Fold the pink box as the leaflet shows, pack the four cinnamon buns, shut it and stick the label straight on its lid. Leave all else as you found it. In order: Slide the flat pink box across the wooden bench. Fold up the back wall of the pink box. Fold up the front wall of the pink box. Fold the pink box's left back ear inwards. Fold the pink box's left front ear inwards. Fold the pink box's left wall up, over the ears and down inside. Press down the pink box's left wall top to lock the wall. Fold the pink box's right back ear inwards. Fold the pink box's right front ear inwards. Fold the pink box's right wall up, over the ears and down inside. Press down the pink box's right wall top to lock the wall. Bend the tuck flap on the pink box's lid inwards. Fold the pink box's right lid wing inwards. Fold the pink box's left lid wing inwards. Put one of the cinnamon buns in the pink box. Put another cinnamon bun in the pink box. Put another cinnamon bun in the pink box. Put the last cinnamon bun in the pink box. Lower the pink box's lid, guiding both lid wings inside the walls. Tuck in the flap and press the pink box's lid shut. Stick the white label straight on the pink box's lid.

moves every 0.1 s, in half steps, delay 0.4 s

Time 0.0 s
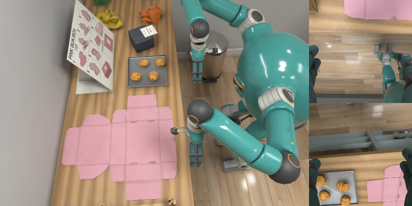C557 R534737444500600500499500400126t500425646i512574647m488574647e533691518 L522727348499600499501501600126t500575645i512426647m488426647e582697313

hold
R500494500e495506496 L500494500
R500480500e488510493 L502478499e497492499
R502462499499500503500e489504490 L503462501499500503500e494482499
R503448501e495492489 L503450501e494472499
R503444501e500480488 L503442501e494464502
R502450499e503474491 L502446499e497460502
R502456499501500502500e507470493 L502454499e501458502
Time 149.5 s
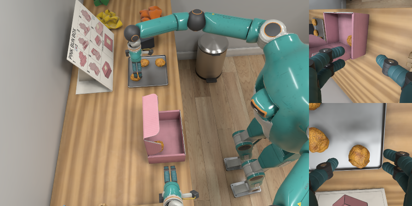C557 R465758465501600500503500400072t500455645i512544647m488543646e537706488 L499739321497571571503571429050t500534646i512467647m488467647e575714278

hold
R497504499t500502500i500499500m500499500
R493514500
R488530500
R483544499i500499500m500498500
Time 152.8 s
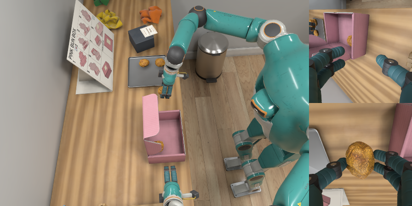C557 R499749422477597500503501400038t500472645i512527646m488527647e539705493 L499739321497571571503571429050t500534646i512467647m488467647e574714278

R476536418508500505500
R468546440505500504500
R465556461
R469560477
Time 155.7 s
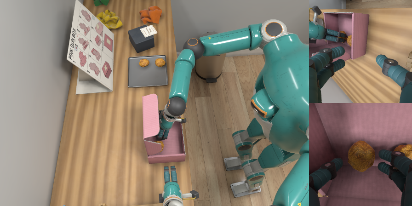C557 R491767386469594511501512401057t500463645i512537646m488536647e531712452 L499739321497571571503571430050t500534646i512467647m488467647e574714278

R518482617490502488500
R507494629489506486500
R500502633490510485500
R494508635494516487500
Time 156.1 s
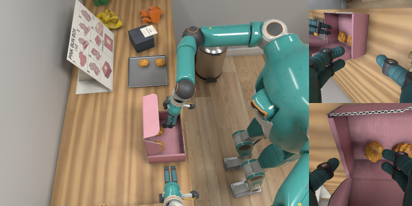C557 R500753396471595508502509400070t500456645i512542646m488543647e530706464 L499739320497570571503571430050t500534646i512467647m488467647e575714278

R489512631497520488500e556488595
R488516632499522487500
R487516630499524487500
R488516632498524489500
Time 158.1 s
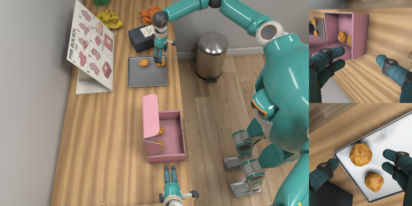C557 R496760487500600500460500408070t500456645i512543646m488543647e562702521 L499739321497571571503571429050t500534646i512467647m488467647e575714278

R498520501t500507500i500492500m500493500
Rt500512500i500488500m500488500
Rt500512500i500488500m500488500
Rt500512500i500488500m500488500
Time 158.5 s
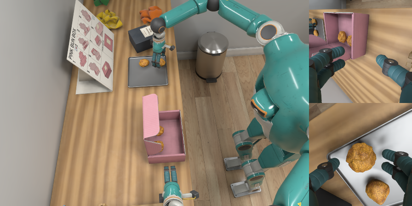C557 R493770489500600500460500408068t500458645i512542646m488542647e561706520 L499739321497571571503571429050t500534646i512467647m488467647e575713278

Rt500507500i500492500
Rt500501500i500499500m500498500
R500498500t500502500i500499500m500498500
R500488500i500499500
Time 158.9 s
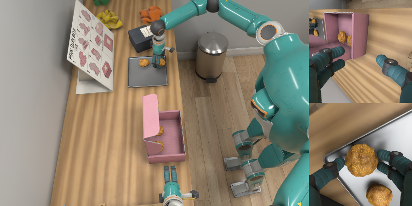C557 R493772489500600500460500408048t500468645i512532647m488533647e561707520 L499739321497571571503571429050t500534646i512467647m488467647e575713278

R501476497
R501462487499498503500
R505454471499494503500
R507454445500490504500t500502499i500498499
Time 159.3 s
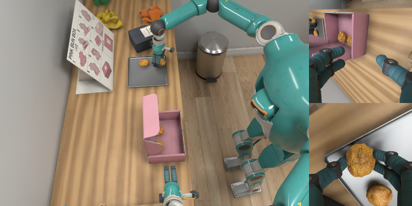C557 R493772489500600500460500408038t500472646i512528647m488528647e561707520 L499739321497571571503571429050t500534646i512467647m488467647e575713278

R513460420502486506500m500498499
R516468396502482511500
R519472383503478512500i500499500
R519472375502478511500e459500462
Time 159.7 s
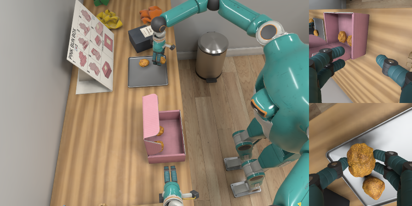C557 R493765486498600500462500407037t500473646i512527647m488527647e561704520 L499739321497571571503571429050t500534646i512467647m488467647e575713278

R519472375502478511500e452500452
R519472375501478513500e450504444
R519472375500478512500e449504436
R518478377501478509500e447504422
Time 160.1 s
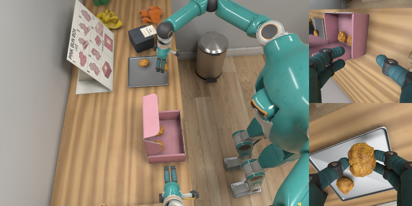C557 R496758469492600501472499404035t500474645i512526646m488526646e556704516 L499739321497571571503571429050t500534646i512467647m488467647e575713278

R515480376500480507500e450502416
R512486378497486502500e454502411
R507492381494490499500
R503498384493494493500
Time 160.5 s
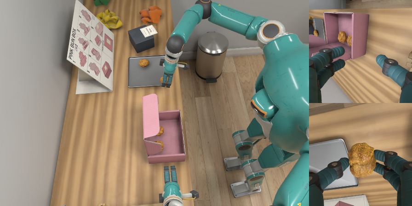C557 R501751438482598501491499400035t500474645i512526646m488526646e545704504 L499739321497571571503571429050t500534646i512467647m488467647e574714278

R502502385491498489500
R500506386491498489500
R499508388491498489500
R500516400491500489500
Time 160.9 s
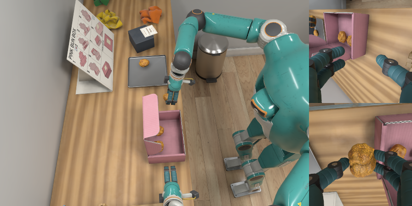C557 R503748412480598497502498400035t500474645i512526646m488526646e535705484 L499739321497571571503571429050t500534646i512467647m488467647e575713278

R501528413493500493500
R501546432497500495500
R502558451498500497500
R501562468
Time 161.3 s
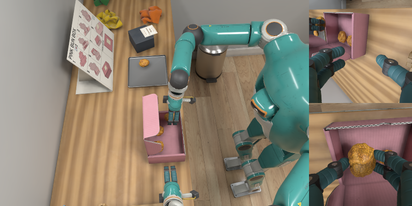C557 R504749387488599491504491400035t500474645i512526646m488526646e530707462 L499739321497571571503571429050t500534646i512467647m488467647e575713278

R500558481
R500550488
R500542493e502516496
R500530496
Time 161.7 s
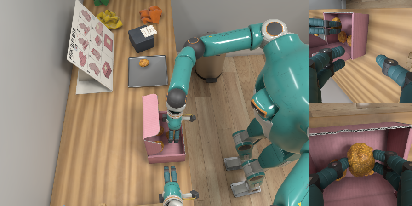C557 R504758371494599488503488401035t500474645i512526646m488526646e531712448 L499739321497571571503571429050t500534646i512467647m488467647e575713278

R499520498
R500510500
hold
hold
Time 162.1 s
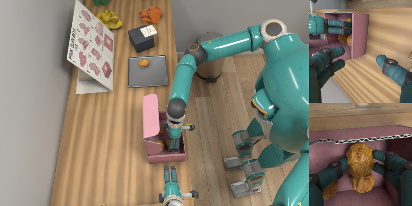C557 R504769368493599488503488401035t500474645i512526646m488526646e532717446 L499739321497571571503571429050t500534646i512467647m488467647e575713278

hold
hold
Rt500501500
Rt500498500i500502500m500502500
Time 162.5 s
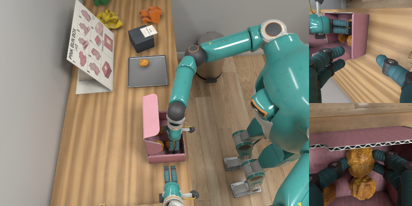C557 R504772368493599488503488401035t500474645i512526646m488526646e532718446 L499739321497571571503571429050t500534646i512467647m488467647e575713278

Rt500493500i500506500m500507500
Rt500490500i500509500m500509500
Rt500491500i500508500m500508500
Rt500495500
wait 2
R500498500t500498500i500501500m500501500
R499482503i500501500
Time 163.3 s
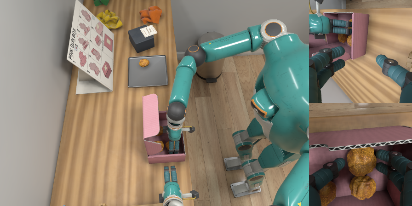C557 R504772368493599488503488401052t500465645i512534646m488534646e532718446 L499739321497571571503571429050t500534646i512467647m488467647e575713278

R500460507t500499500
R499434520
R498420534501500502500t500496500i500505500m500505500
R498424559502500503500t500493500i500508500m500508500
R498442585506500506500
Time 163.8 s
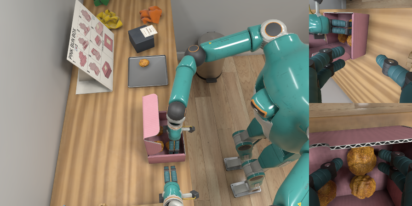C557 R504770368493599488503488401057t500462645i512536646m488536646e532718446 L499739321497571571503571429050t500534646i512467647m488467647e575714278

R498466611508500509500i500504500e502476594
R499484624509500511500e509482609
R499494631511502510500
R496498634510504508500
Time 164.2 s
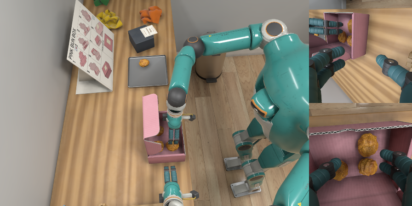C557 R504755375492599488503488401064t500459645i512540647m488540646e530710453 L499739320497570571502571430050t500534646i512467647m488467647e575713278

R485500631508508505500
R475506631504512500500
R461510628503516493500
R453514626502520492500
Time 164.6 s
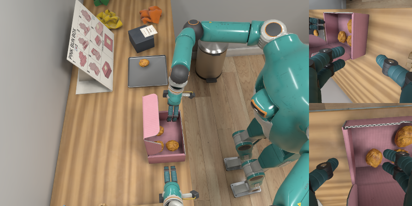C557 R503750398485599494504494400071t500455645i512544647m488544646e532707476 L499739321497571571503571430050t500534646i512467647m488467647e574714278

R450516625501522490500e536492555
R448514626498522489500e532490546
R448514626498522489500e527494535
R450516625498524489500e516498521
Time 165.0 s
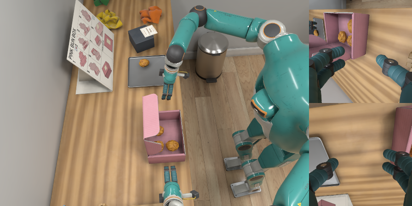C557 R498751430483599499495499400072t500455645i512544647m488544646e541706497 L500739321497571571502571430050t500534646i512467647m488467647e575714278

R448514626499524491500
R452516621499522491500
R460510600500516493500
R471506569501512494500
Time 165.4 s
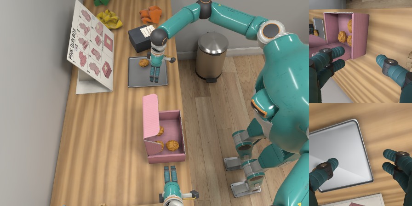C557 R487755457491600500478498402072t500455645i512544647m488544646e548705507 L500739321497571571503571429050t500534646i512467647m488467647e575714278

R484504534
hold
R500500500500500500500
hold
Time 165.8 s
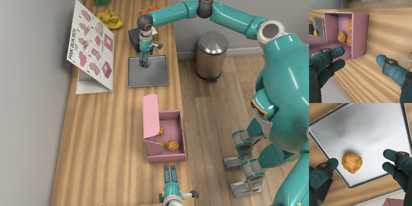C557 R477757483499600499463499407072t500455645i512544647m488544646e548705508 L499739321497571571503571429050t500534646i512467647m488467647e575714278

hold
hold
hold
R495508503t500502500i500499500m500499500
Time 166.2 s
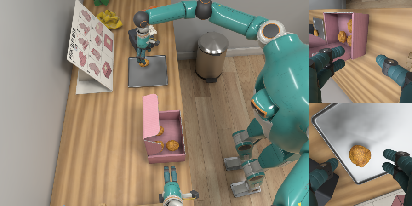C557 R475758487500600500461500408072t500455645i512544647m488544646e547705506 L499739321497571571503571429050t500534646i512467647m488467647e575714278

R490518507
R487534509
R485544510i500498500m500498500
R487544509t500501500i500499500m500499500
R490538507t500502500i500499500m500499500
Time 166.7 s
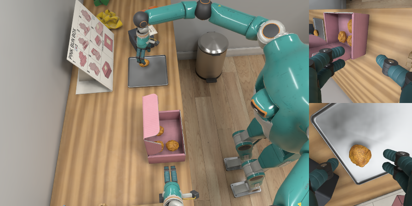C557 R474759488500600500461500408071t500456645i512544647m488544646e547705506 L499739321497571571502571429050t500534646i512467647m488467647e575714278

R493530504t500503500i500497500m500496500
R497520502t500501500i500499500m500498500
Rt500501500i500498500
R500502500t500507500i500493500m500493500
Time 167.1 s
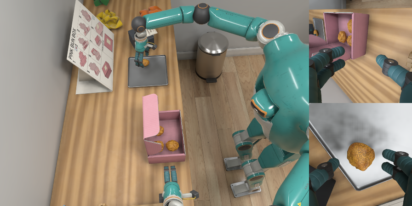C557 R471768489500600499461500408068t500457645i512542647m488543646e545709503 L499739321497571571503571429050t500534646i512467647m488467647e575714278

Rt500512500i500488500m500488500
Rt500512500i500488500m500488500
Rt500512500i500488500m500488500
Rt500501500i500499500m500499500
